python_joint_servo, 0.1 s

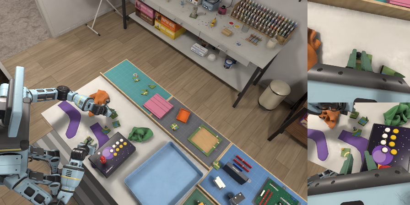R joints 83 49 -62 120 -108 62 5, 491 -108 180, 33 57 -75, 86 -50 0, 35. L joints 78 24 -67 75 -161 74 74, 681 223 27, 60 26 -76, 40 -92 0, 15. Torso joints 442. Base. Camera 664 -793 1624, 19 53 -83, 96 -26 5
right.servo_j([1.452, 0.855, -1.083, 2.095, -1.880, 1.089, 0.092])
right.gripper.move(0.035)
left.servo_j([1.363, 0.427, -1.163, 1.304, -2.803, 1.299, 1.291])
left.gripper.move(0.015)
torso.move(0.442)
base.move(0.000, 0.000, 0.000)

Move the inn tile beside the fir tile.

right.servo_j([1.453, 0.855, -1.083, 2.094, -1.880, 1.089, 0.092])
left.servo_j([1.362, 0.426, -1.164, 1.301, -2.805, 1.295, 1.292])
left.gripper.move(0.027)
